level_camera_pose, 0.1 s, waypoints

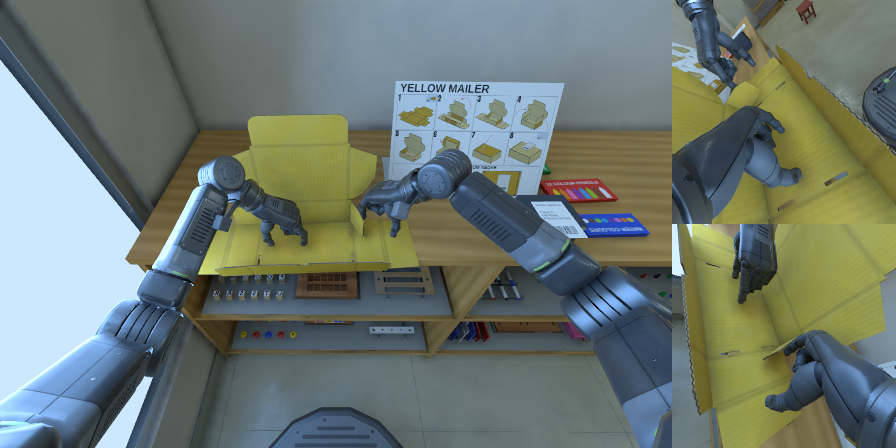R 100 510 448, 0 100 0, -75 0 66, 48, tips 15 3 125, 15 90 125, 6 43 75, -10 40 66, -21 39 59. L -120 554 425, 0 100 1, -100 0 0, 42, tips 15 -8 124, 15 -86 125, 6 -44 73, -9 -40 65, -21 -40 58. Base. Head 0 47. Camera 571, 0 75 66, 100 0 0
R525627362500600500425500566048t500500500i500500500m500500500r500500500l500500500 L470639356500600501400500500042t500500500i500500500m500500500r500500500l500500500 B500500500 E500500

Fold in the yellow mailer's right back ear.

R510627359500600500448500585049t500501500r500500499 L470641356500600500400500500047t499504500i500496500 E501498
